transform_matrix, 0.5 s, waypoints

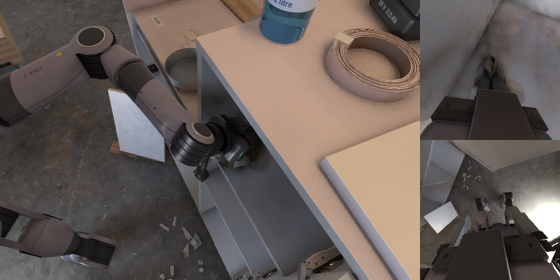R 340 6 1018, 0 0 -100, 0 -100 0, 94. L 545 508 899, 43 65 -62, 83 -55 0, 8. Camera 535 179 1400, -13 49 -86, 95 31 4
right matrix: 1.000 0.000 0.001 0.340 0.000 -1.000 0.003 0.006 0.001 -0.003 -1.000 1.018; gripper: 0.094
left matrix: 0.342 0.834 0.433 0.545 0.518 -0.552 0.654 0.508 0.784 0.001 -0.621 0.899; gripper: 0.008

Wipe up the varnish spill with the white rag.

right matrix: 1.000 0.001 0.000 0.341 0.001 -1.000 0.001 0.007 0.000 -0.001 -1.000 1.018
left matrix: 0.349 0.837 0.421 0.603 0.520 -0.547 0.656 0.468 0.780 -0.009 -0.626 0.894; gripper: 0.004
